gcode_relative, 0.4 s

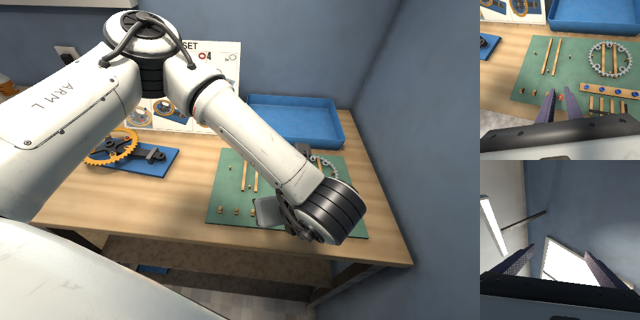R 385 -15 1883, 63 71 32, 44 2 -90, 128. L 406 57 921, 44 30 -85, 56 -83 0, 23. Base. Head 22 48. Camera 143 30 1359, 62 26 -74, 38 -92 0

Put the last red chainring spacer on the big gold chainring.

T2 G91 G1 X-1.3 Y0.2 Z-11.8
